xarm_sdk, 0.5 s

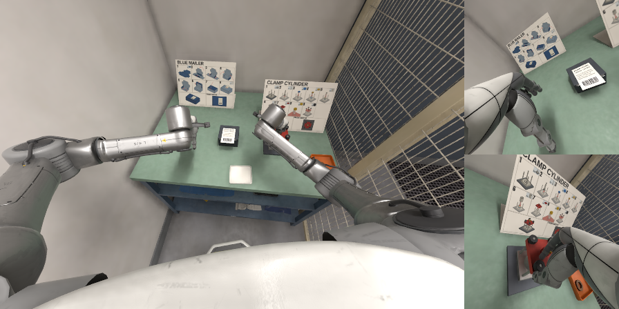R 658 -325 138, -1 -1 -100, 62 -79 0, 17, tips 15 28 134, 17 74 135, 7 47 77, -10 43 69. L 643 82 208, 0 0 -100, -100 0 0, 104, tips 9 10 133, 25 -112 135, 6 -113 135, -11 -113 131. Base. Camera 129 -11 756, 57 -9 -82, -16 -99 0
right.set_servo_cartesian([658.3, -325.3, 138.5, 179.9, 0.5, 38.2])
right.set_gripper_position(137)
right.move_thumb(14.8, 27.5, 134.2)
right.move_index(16.5, 73.7, 135.3)
right.move_middle(7.3, 47.1, 77.1)
right.move_ring(-10.5, 43.3, 68.7)
left.set_servo_cartesian([643.1, 82.5, 208.2, 179.8, 0.0, -90.0])
left.set_gripper_position(850)
left.move_thumb(8.8, 9.9, 133.1)
left.move_index(24.9, -112.5, 134.8)
left.move_middle(6.5, -112.5, 135.3)
left.move_ring(-11.4, -113.2, 131.3)
base.move(0.0, 0.0, 0.0)

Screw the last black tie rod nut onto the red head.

right.set_servo_cartesian([656.9, -326.2, 138.3, 180.4, -0.1, 102.1])
right.set_gripper_position(125)
right.move_thumb(14.8, 29.4, 134.2)
right.move_index(16.4, 73.3, 135.2)
right.move_middle(6.7, 46.8, 80.0)
right.move_ring(-10.5, 43.3, 71.2)
left.set_servo_cartesian([642.7, 81.1, 208.6, 179.9, 0.0, -90.0])
